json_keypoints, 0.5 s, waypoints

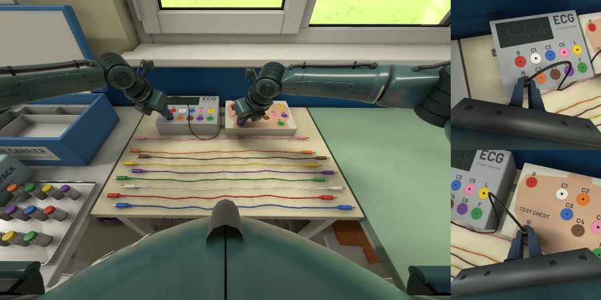R 572 -58 63, 41 23 -88, 49 -87 0, 11. L 577 203 84, 43 -21 -88, -43 -90 0, 11. Base. Head 0 49. Camera 108 0 429, 66 0 -75, 0 -100 0
{"right": {"points": [522.2, -86.1, 169.1, 564.0, -45.1, 63.2, 579.0, -71.8, 63.3]}, "left": {"points": [525.6, 227.8, 189.2, 570.6, 189.1, 83.8, 583.9, 216.6, 83.8]}, "base": [0.0, 0.0, 0.000], "head": [0.001, 0.850]}

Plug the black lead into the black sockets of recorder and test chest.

{"right": {"points": [522.4, -85.8, 170.3, 560.4, -38.6, 64.2, 582.8, -78.3, 64.4]}, "left": {"points": [525.8, 228.4, 189.7, 567.3, 182.9, 84.2, 587.2, 224.2, 84.1]}, "base": [-0.2, 0.0, 0.000], "head": [-0.001, 0.848]}
